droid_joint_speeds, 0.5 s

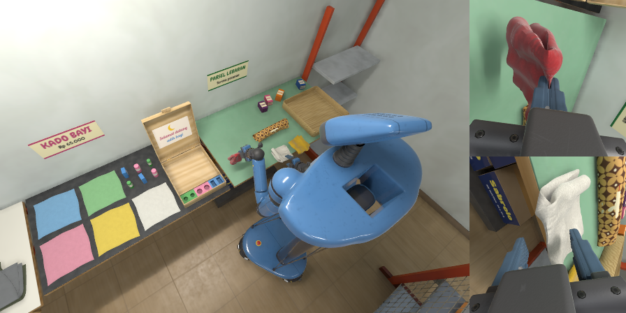R joints 8 -34 115 2 -27 -93, 388 -257 871, 79 -10 -60, 59 -8 80, 59. L joints -22 4 126 -14 -91 106, 534 93 1068, 67 0 -75, 75 -1 67, 3. Torso joints 750. Base. Camera -116 648 2323, 43 -33 -84, -55 -83 5

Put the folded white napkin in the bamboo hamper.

[-0.03, 0.14, -0.08, -0.10, -0.02, 0.11, 0.37, 0.00, 0.00, 0.00, 0.00, 0.00, 0.00, 0.95, 0.000, 0.000, 0.000, 0.000]
